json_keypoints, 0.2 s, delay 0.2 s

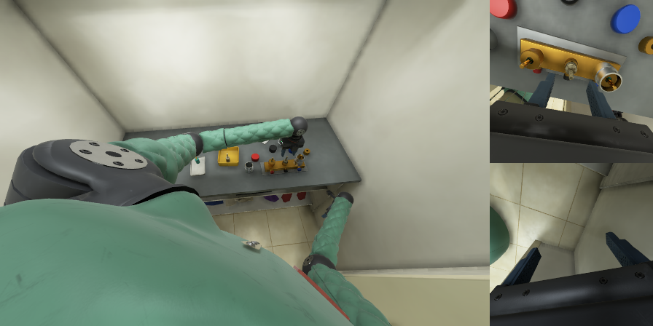R 732 -233 577, 0 0 -100, 95 -30 0, 110. L 728 154 938, 0 0 -100, 67 -74 0, 54. Base. Head 34 55. Camera 124 43 1677, 46 32 -83, 56 -83 0
{"right": {"points": [732.1, -232.6, 696.6, 670.2, -213.3, 576.4, 794.2, -252.5, 576.7]}, "left": {"points": [727.9, 154.5, 1058.2, 752.5, 126.7, 938.2, 703.0, 181.7, 938.1]}, "base": [0.0, 0.0, 0.000], "head": [0.591, 0.967]}

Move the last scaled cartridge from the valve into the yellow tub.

{"right": {"points": [731.7, -232.2, 696.9, 669.9, -213.0, 576.7, 793.8, -252.2, 577.0]}, "left": {"points": [727.1, 156.2, 1022.7, 748.7, 131.7, 902.7, 705.2, 180.1, 902.7]}, "base": [0.0, 0.1, 0.000]}
